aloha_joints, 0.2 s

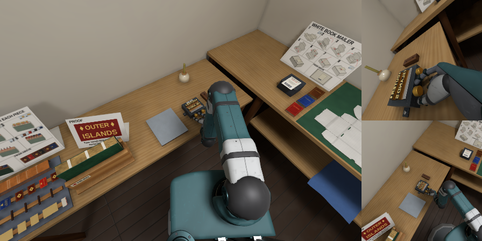R joints -1 83 107 -74 102, 596 41 35, 76 60 -24, 48 -77 -41, 9, tips 0 30 125, 30 63 125, 7 45 70. Torso joints 785. Base. Head -2 58. Camera 9 171 923, 53 -2 -85, -3 -100 0
[-0.020, 1.445, 1.868, -1.292, 1.781, 0.10, 0.000, 0.030, 0.125, 0.030, 0.063, 0.125, 0.007, 0.045, 0.070, 0.785, 0.000, 0.000, 0.000, -0.034, 1.011]

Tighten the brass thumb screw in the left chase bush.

[-0.021, 1.445, 1.868, -1.292, 1.781, 0.00, 0.005, 0.041, 0.124, 0.027, 0.052, 0.123, 0.007, 0.045, 0.070, 0.785, 0.000, 0.000, 0.000, -0.033, 1.011]
